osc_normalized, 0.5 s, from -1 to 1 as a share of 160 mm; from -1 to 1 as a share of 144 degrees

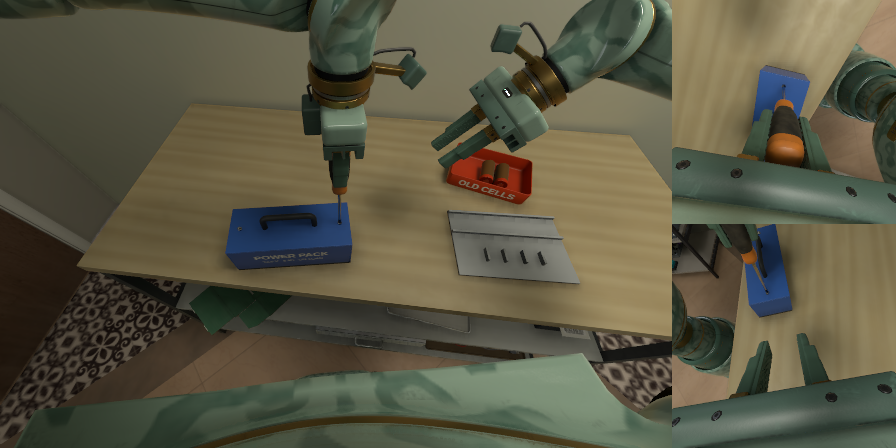R 454 -212 228, 0 66 -76, 100 0 0, 30. L 420 -36 235, 0 1 -100, -100 2 0, 29. Base. Camera 142 -6 521, 54 -5 -84, -9 -100 0

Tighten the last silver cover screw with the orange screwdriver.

[0.000, 0.000, 0.000, 0.000, 0.000, 0.000, 0.45, 0.015, -0.005, -0.001, 0.001, 0.004, -0.306, 1.00, 0.000, 0.000, 0.000]
